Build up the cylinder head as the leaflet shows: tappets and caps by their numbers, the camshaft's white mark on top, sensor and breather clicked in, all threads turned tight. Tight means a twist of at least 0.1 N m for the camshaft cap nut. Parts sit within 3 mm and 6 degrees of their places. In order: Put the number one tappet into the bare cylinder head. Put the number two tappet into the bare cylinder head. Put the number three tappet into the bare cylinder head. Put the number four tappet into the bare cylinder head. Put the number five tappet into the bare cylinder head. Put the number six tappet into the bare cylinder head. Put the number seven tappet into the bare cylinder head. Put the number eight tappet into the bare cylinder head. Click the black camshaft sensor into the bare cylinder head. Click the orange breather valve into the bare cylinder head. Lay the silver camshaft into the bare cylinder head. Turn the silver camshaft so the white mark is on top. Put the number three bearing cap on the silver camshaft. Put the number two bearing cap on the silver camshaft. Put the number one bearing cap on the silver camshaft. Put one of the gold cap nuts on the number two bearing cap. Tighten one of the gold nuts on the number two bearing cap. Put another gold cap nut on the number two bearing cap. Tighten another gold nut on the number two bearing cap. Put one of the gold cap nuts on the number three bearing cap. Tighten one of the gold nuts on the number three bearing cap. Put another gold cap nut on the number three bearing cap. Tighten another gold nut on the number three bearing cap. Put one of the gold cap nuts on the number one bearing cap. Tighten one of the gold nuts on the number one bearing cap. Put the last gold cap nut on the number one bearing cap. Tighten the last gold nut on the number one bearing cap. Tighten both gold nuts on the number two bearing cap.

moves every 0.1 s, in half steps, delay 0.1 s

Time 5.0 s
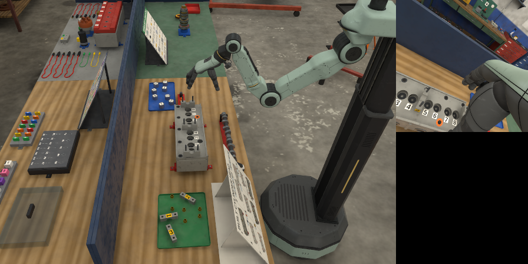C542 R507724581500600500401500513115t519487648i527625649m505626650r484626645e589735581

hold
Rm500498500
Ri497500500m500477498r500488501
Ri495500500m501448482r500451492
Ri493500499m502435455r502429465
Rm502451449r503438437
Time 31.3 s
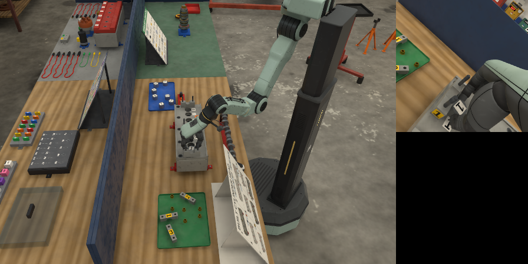C542 R493775527499600500402500479017t520530649i521577650m508554576r486552567e577755593

hold
Rt501518495i503483495
Rt500506499i501494499
Rt500499500i500501500
R500500500500498500500
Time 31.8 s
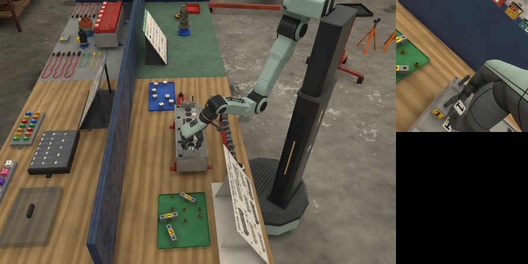C542 R493775527499600500402499479018t520529649i521578650m508554576r486552567e577755593

Rt500499500i500501500
hold
R501500502500502500500t500498500i499503500
Rt500494500i499509500m500499503r500499504
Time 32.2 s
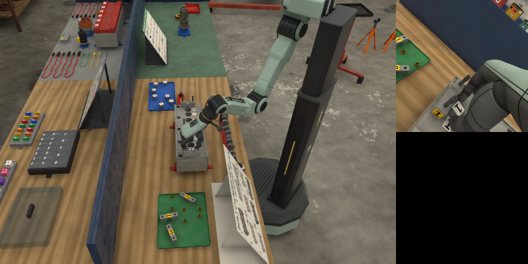C542 R493775527499600500402499478020t520527649i521579650m508554576r486552567e577755593

R500500500t500492500i499514499m500499508r500497507
Rt500494500i499513499m500498509r500497509
Rt500498500i500505500m500499508r500498508
R500496500m500500506
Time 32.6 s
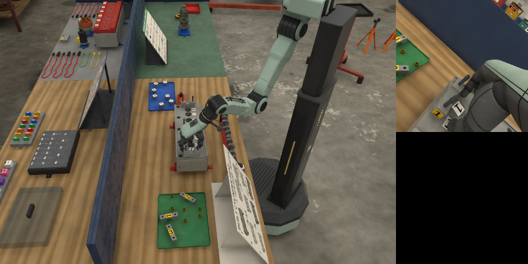C542 R493775527499600500402499479033t520520649i519593649m508552584r486549575e577755593

R500476500t500499500i500499500r500500503
R500452500
R500420500i500501500r500500501
R497396503500498500500m500500501
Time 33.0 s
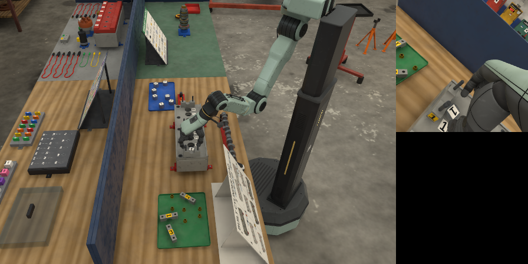C542 R493767527499600500402499479034t520520649i519593650m508552589r486548579e576753591

R484392519500486500500
R467406538499472498500
R444442562499466498500
R426478582502466499500
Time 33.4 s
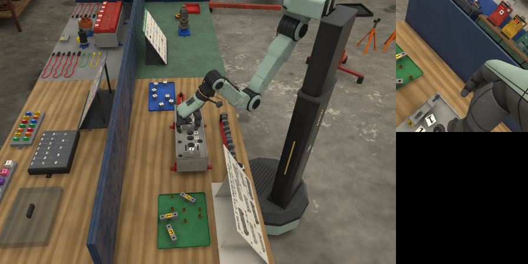C542 R488746532499600499406499465034t520519649i519593650m508552590r486548579e566747588

R421508590502470499500
R422524587500472500500
R425534584498474501500
R428540585498478501500
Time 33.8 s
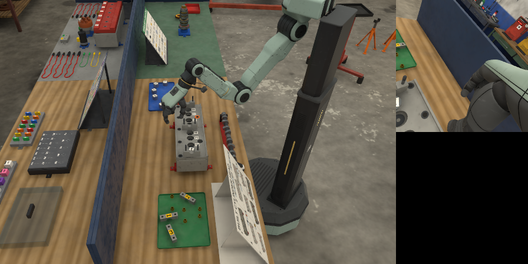C542 R471748551500600501417500444034t520519649i519593650m508552590r486548579e555745600

R432542590500478500500
R437544592500476500500
R444544596498476501500
R454544599498478501500
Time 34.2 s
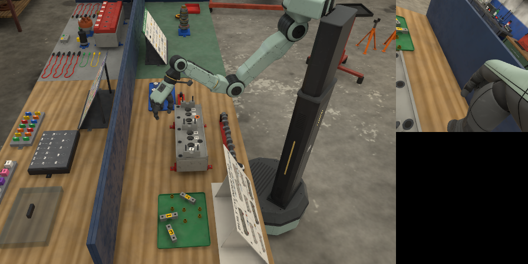C542 R456758571500600500429500430034t520519649i519593650m508552590r486548579e548743612

R464546603501476502500
R472546607501476502500
R482544610500476500500
R492544610500476500500
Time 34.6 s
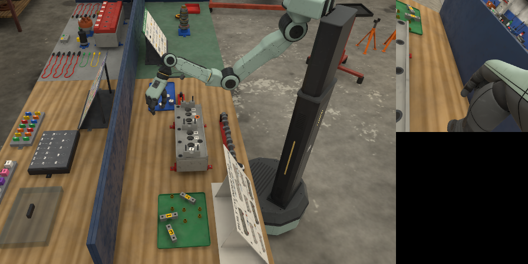C542 R448768594500600500443500418034t520519649i519593650m508552590r486548579e543740625

R503544610500476500500
R510544610500476500500
R516542609503476501500
R522542609503478501500
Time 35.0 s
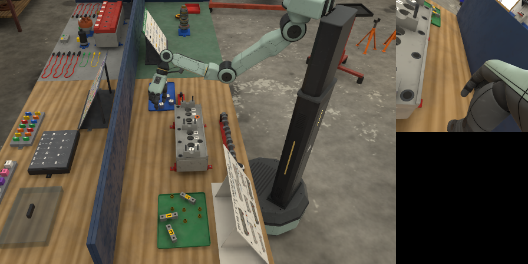C542 R449778618500600499459499409034t520519649i519593650m508552590r486548579e541738638

R524542609500478500500
R524540609500478500500
R523538607502478499500
R522538603502478499500
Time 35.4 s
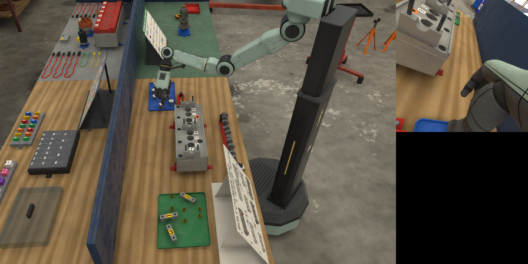C542 R454787643499600499475499403034t520519649i519593650m508552590r486548579e540735650

R518530581502482499500
R512520553502488499500
R505510526
hold
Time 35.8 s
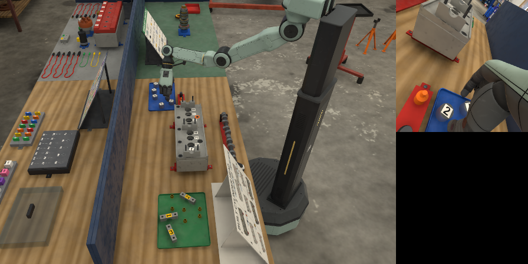C542 R458793658500600499487499401034t520519649i519593650m508552590r486548579e537727659

hold
hold
R510518498t500502500i500498500
R518536497t500505500i500495500
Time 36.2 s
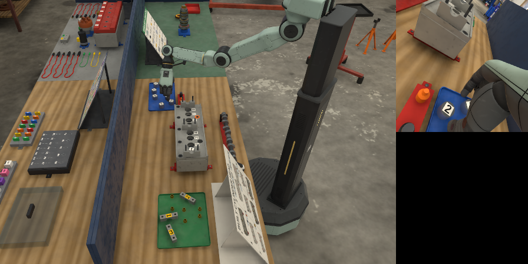C542 R458794658500600500487500401034t520519649i519593650m508552590r486548579e537727660

R514542497
R504536499t500505500i500495500
R502522499500498500500t500504500i500495500
Rt499504500i500495500
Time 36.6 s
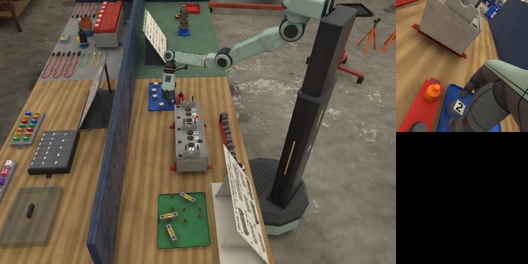C542 R460802658500600500487500401026t520525649i520588650m508552590r486548579e538729659

Rt499504500i500495500
R500500500500502500500t500504500i501495500
R500500500t500504500i500495500
Rt500505500i500495500
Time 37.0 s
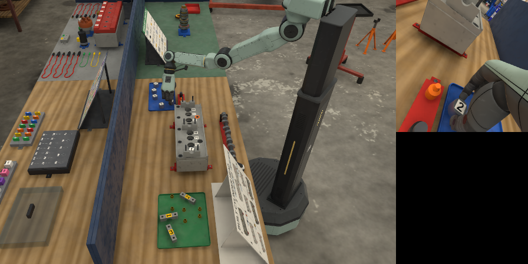C542 R460802658500600500487500401019t519529649i520582650m508552590r486548579e538729660

Rt500501500i500499500
Rt500508498i501492498m500500499r500500499
R500498500t502516495i503484495m500500496r500500497
R500484500t502523493i504477493
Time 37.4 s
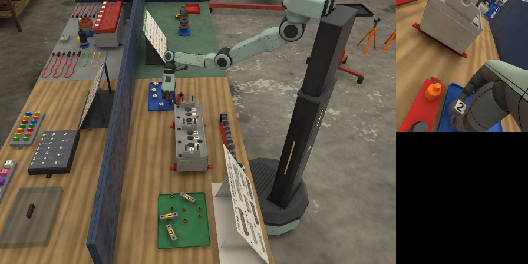C542 R460802658500600500487500401016t519531649i520580650m508552589r486548579e538729660

R500470500m500500496r500500496
R502460499t502522494m500500496r500500497
R501456497m500500496r500500497
R497448486500504500500m500500496r500501497
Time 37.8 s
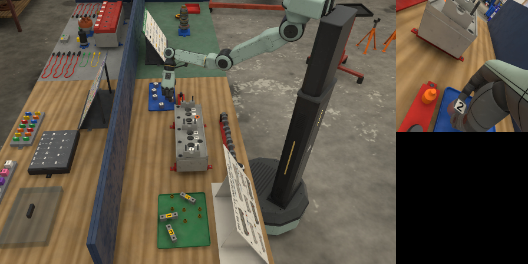C542 R460795658500600500487500401015t520532648i521579650m508552584r486548574e539731659

R491442469500508500500
R484440442499512498500m500500496r500501497
R479442416499514498500
R475450400500514500500m500500497r500501497
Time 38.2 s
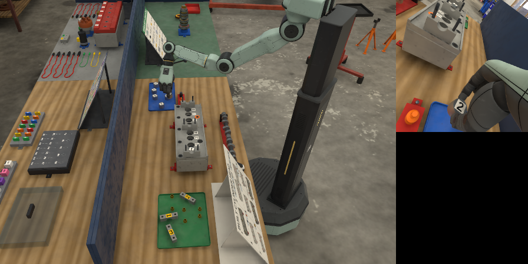C542 R458783649500600500480500402015t520532648i521579650m508552579r486550571e541734655

R473456395500514500500m500501498r500501497
R473462395498514501500
R475464394498514501500
R478466393500514500500
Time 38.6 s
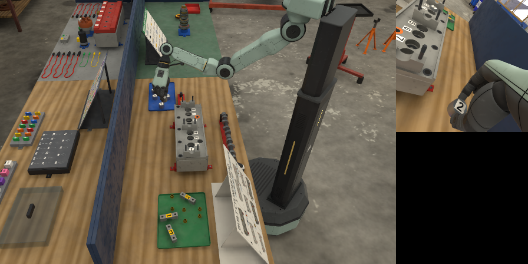C542 R452773625500600500469500405015t520532648i521579650m508553577r486551568e539735644

R485466392500514500500
R495466391498516501500
R504466392498516501500
R515464394498514501500
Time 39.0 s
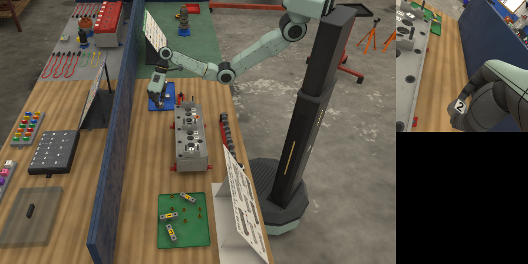C542 R450766601501600500458501409015t520532648i521579650m508553577r486551568e539736632

R526462394500514500500
R538464398500516500500
R547466403498516501500
R557466408498514501500
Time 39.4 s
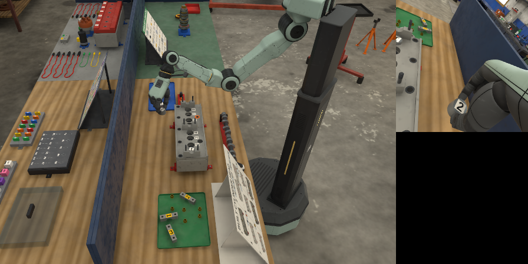C542 R456758578500600500448501415015t520532648i521579650m508553577r486551568e542739620

R565466411500512500500
R571466415500514500500
R576470418500514500500
R576474420500514500500
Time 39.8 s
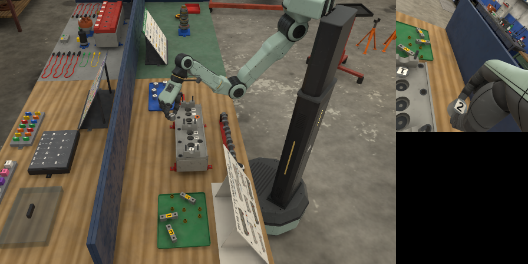C542 R471751559499600500439500421015t520532648i521579650m508553577r486551568e550744610

R578480419499514498500
R578494419499516498500
R572516426499516498500
R546554453500512500500
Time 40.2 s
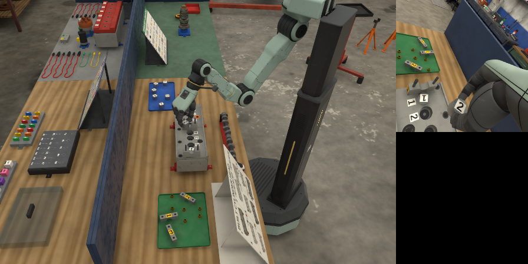C542 R488748541500600500429500429015t520532648i521579650m508553577r486551568e560748600

R518586480500506500500
R503582497
R499558503t503522494m500501499r500501500
R501530502500500500500
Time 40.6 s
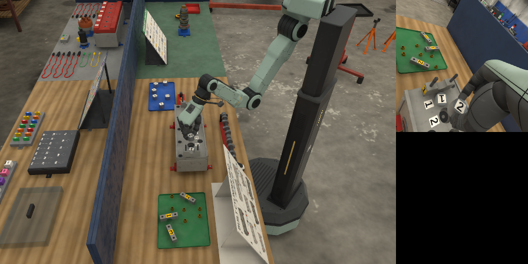C542 R493764536500600500426500432015t520532648i521579650m508553577r486551568e570754600

hold
hold
hold
R499514503
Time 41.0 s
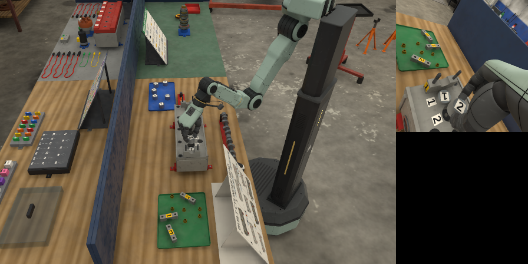C542 R493766536500600500426500432016t520532648i521579650m508554576r486552568e571755601

R501528502501500502500
R503530501
R502526499501500502500
R500520500
